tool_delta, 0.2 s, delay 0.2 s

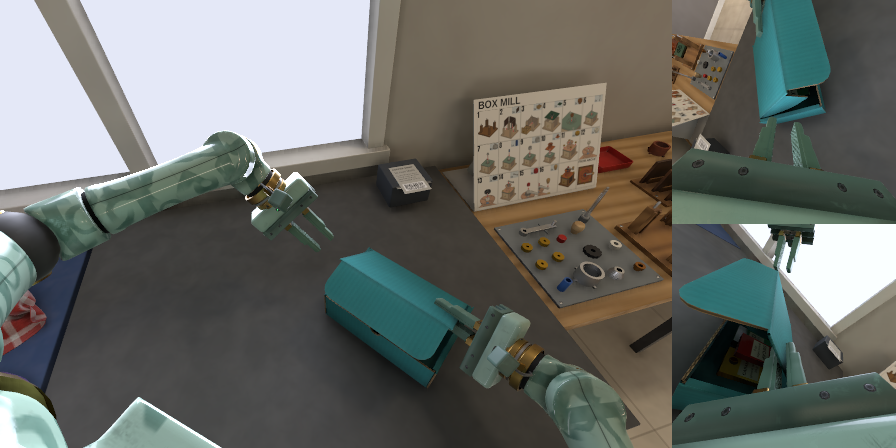R 180 503 284, -61 23 76, 33 -79 51, 8. L -28 454 400, 64 76 -13, -74 55 -40, 22. Base. Head 25 46. Camera 630, 0 72 70, 100 0 0

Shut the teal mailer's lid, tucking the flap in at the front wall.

R501487492511521486498 L578509492516497540478 B500500500
